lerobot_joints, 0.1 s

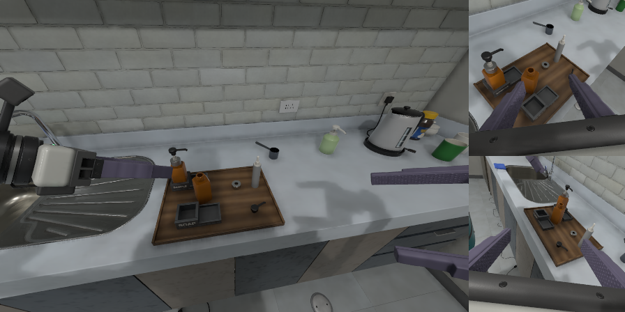R joints -23 40 82 139 -49 98 -28, 247 -293 1147, 53 73 -43, 82 -56 7, 128. L joints 57 56 -32 129 -93 71 28, 445 101 1134, 44 -67 -60, -67 -69 28, 80. Torso joints 382. Base. Camera 155 -18 1365, 78 -17 -60, -21 -98 0
{"right_j1.pos": -23.1, "right_j2.pos": 39.7, "right_j3.pos": 81.6, "right_j4.pos": 138.7, "right_j5.pos": -49.4, "right_j6.pos": 98.0, "right_j7.pos": -28.4, "right_grip.pos": 100, "left_j1.pos": 57.0, "left_j2.pos": 55.7, "left_j3.pos": -32.0, "left_j4.pos": 129.5, "left_j5.pos": -93.0, "left_j6.pos": 71.5, "left_j7.pos": 28.3, "left_grip.pos": 62, "t1.pos": 382.0, "forward.pos": 0.0, "left.pos": 0.0, "turn_left.pos": 0.0}

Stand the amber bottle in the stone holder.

{"right_j1.pos": -23.1, "right_j2.pos": 39.6, "right_j3.pos": 81.6, "right_j4.pos": 138.7, "right_j5.pos": -49.4, "right_j6.pos": 98.0, "right_j7.pos": -28.4, "right_grip.pos": 100, "left_j1.pos": 62.3, "left_j2.pos": 50.1, "left_j3.pos": -39.0, "left_j4.pos": 130.7, "left_j5.pos": -104.1, "left_j6.pos": 77.5, "left_j7.pos": 42.2, "left_grip.pos": 62, "t1.pos": 382.0, "forward.pos": -0.1, "left.pos": 0.0, "turn_left.pos": 0.0}
